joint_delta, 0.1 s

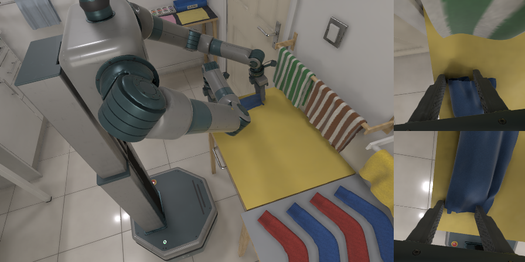R joints 45 -14 -88 75 44 -91 89, 396 234 774, 0 0 -100, -1 -100 0, 59. L joints 47 31 -66 79 46 -73 44, 684 233 775, 23 0 -97, -1 -100 0, 52. Torso joints 826. Base. Camera 132 -585 1641, 12 63 -77, 95 -30 -9

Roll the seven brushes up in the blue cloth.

R499499500494500504497495 L498497500491500505496493 B500500500
